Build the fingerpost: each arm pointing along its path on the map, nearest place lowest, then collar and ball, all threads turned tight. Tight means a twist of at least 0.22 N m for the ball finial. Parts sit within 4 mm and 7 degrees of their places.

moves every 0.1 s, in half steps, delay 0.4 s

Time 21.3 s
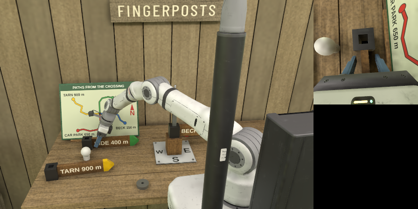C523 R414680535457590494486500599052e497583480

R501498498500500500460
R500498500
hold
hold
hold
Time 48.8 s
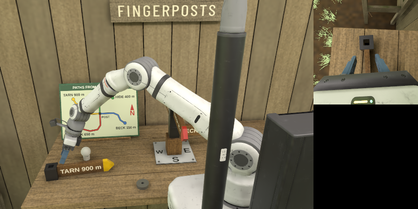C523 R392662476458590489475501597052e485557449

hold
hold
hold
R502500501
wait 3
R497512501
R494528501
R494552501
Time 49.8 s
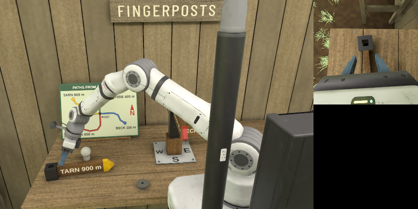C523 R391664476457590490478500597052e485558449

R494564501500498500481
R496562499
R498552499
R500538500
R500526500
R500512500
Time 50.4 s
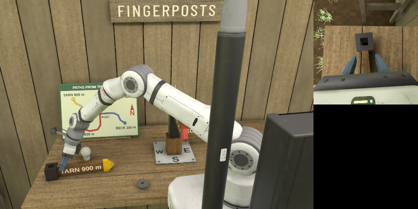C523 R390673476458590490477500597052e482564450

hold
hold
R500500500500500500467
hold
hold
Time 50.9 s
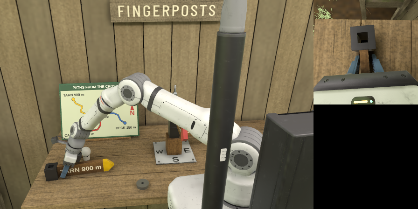C523 R390683476458590490477500597033e480571451

hold
hold
hold
hold
hold
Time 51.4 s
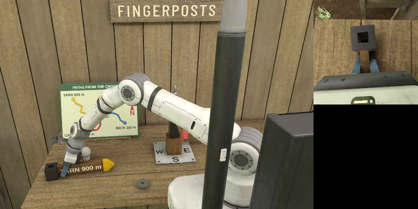C523 R390683476457590490477500597018e480571451

R504490501500498500500
R509480501500494500500
R519462504500482500500
R535446505500470500500
R556432507500456500500
R571426510500444500500
R581420513500436500500
R586420513498432499500
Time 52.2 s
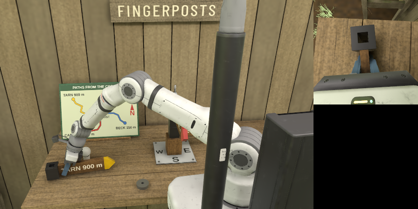C523 R392680476458590488471500596018e481568452

R587418512499430497500
R587418514501430498500
R587418514500432500500
R589418515500432500500
R588418517500430500500
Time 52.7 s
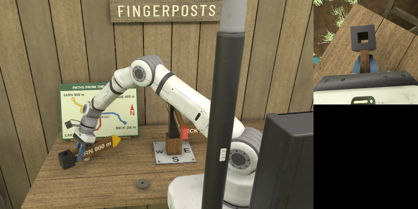C523 R407664479467590471433499574018e491555457

R588418517501430498500
R588420520501432498500
R588420520501432498500
R588420520500430500500
R588418520500430500500
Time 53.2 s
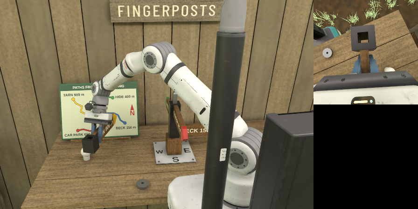C523 R432643483493590457401499515018e501544459

R589418523501430498500
R589418523501432498500
R586418523500432500500
R586418523500430500500
R585418525501430498500
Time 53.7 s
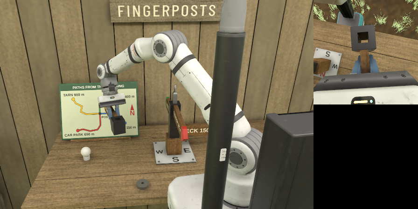C523 R454623488519590462411499454018e509534456

R584420526501432498500
R581422524500434500500
R574426522500436500500
R564434520502446501500
R551446521502458501500
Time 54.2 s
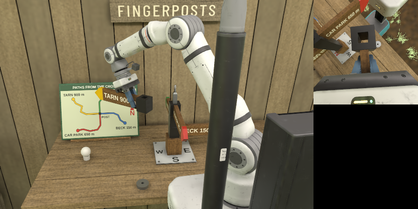C523 R477604495538590481455500411018e521522448

R538464522500472500500
R524478519500484500500
R512488511
hold
hold
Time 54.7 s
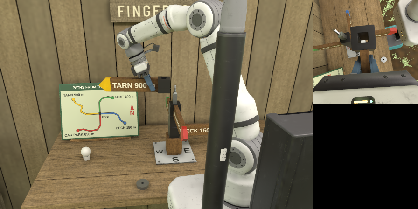C523 R494587501542591502505500400018e535512437

hold
hold
hold
R505496513
R511496530
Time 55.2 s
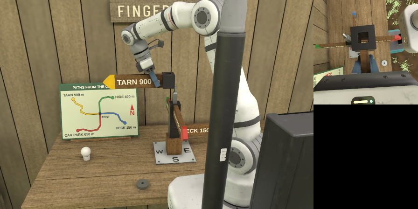C523 R498585503542591505512500401018e538511436

R518498544
R522496549
R524496550
R524498553
R522502549
R520506545
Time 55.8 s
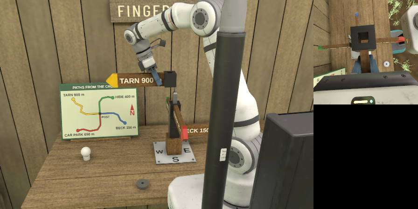C523 R500585509542591505512500401018e537512439

R512518528
R506530512
R502536501
R501534498
R499532497
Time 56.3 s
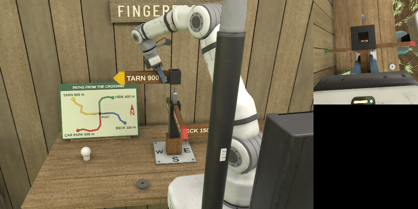C523 R506587523542591505512500401018e537515446

R499528497
R498524499
R500522500
R500524500
R499530497
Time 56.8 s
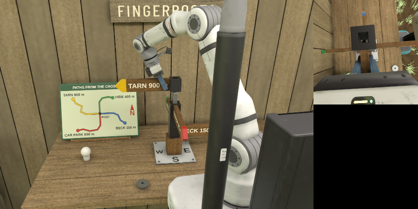C523 R506596524542591505512500401018e535517449

R499536497
R499538497
R499532497
R499522497
R498512499499500502500
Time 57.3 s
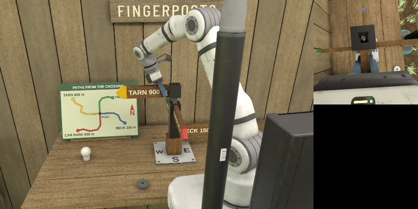C523 R506605524542591505512500401018e534518451

R498508499
R499504497
hold
hold
R500496500500500500500
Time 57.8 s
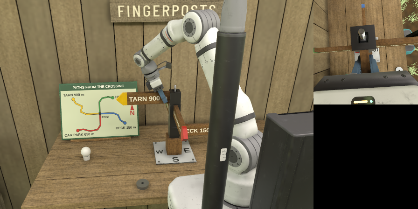C523 R506612524542591505512500401018e532520453

hold
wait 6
R501500498500500500534
R499502497
R499502497499500502500
hold
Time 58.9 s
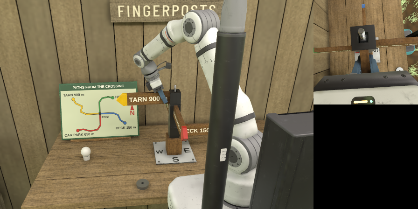C523 R507612524542590506512501401018e532520453

hold
hold
hold
hold
R500498500
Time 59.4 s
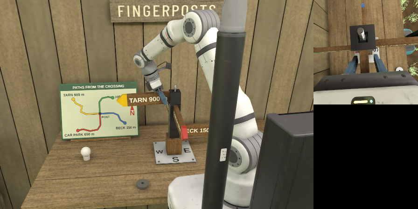C523 R506613523542591506512501401049e532520453

R500496500
R498492499
R491480499
R484462499498498499528
R476434496499496497500
R471416489501494496500
R472418471501494496500
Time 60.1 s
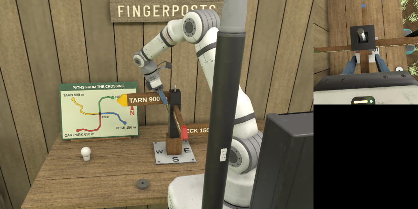C523 R506612523542591506512501401052e532519453

R476438450501494496500
R478466426501492496500
R478496409501492496500
R476536401501492496500
R477568406499492497500
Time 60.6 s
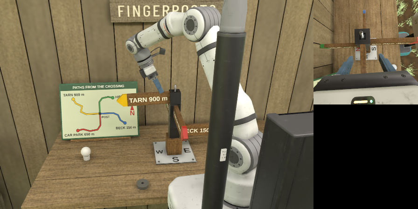C523 R500594519544590507516500401077e532517448

R478590416499492497500
R479602425498494499500
R481608433498494499500
R482612439500494500500
R482612441500494500500
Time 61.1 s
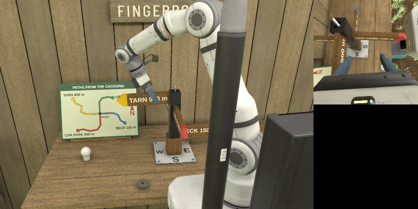C523 R494601496546588512524500403080e533512436

R481614443500494500500
R480614445500494500500
R480614445500494500500
R482614446500494500500
R483610447
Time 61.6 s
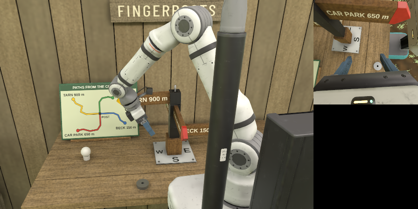C523 R489630479547587515529500404080e523516435

R485598455500496500500
R488584468
R494562481
R497540491499498502500
hold
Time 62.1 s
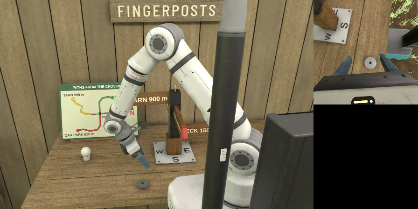C523 R484659466547586517533500406080e504528436

R500504500
hold
hold
R497516501
R496532499500500500488
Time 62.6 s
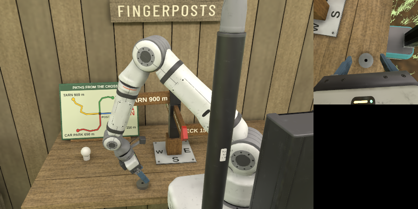C523 R483671462547587518536500407080e495537436

R496548499
R497552501
R500544500
R500530500
R500514500
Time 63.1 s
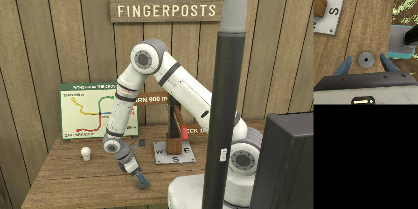C523 R482676462547587518535500406080e493540437

R500506500
hold
R500500500500500500460
R500500500500500500460
R500500500498500499460
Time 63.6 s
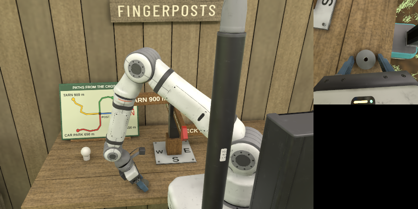C523 R482684462547587518535500407068e488547439

R500500500498500499460
R500500500500500500490
R500500500500500500490
R500500500500500500490
hold
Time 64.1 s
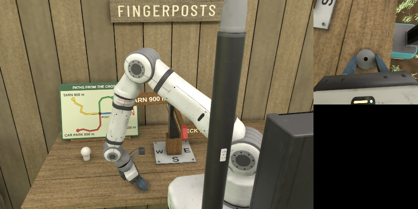C523 R482684462547587518535500407049e488547439

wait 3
R502484504
R506464509
R514436522500498500500
R519414535500496500500
R524396546500494500500
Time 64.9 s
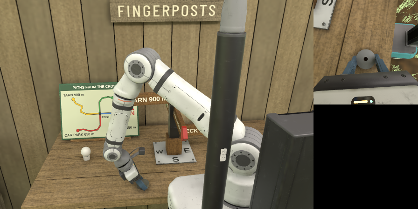C523 R482684462547586518535500406049e488547439

R528390551500492500500
R530388552501492498500
R528388554501492498500
R528388554501494498500
R530388555500494500500
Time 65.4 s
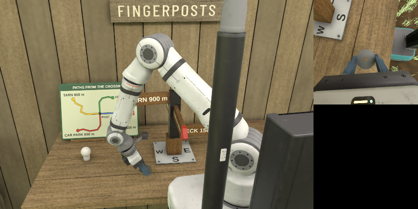C523 R486667469546587519538500407049e499534439

R530388555500494500500
R530388555501492498500
R530388555501492498500
R531390558501492498500
R532392559500494500500
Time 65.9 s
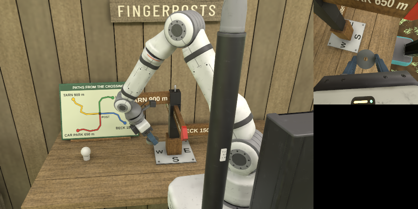C523 R493638483545587522544500410049e521518437

R533394562500494500500
R536396564501492498500
R540402569501492498500
R542420573501492498500
R544442574500492500500
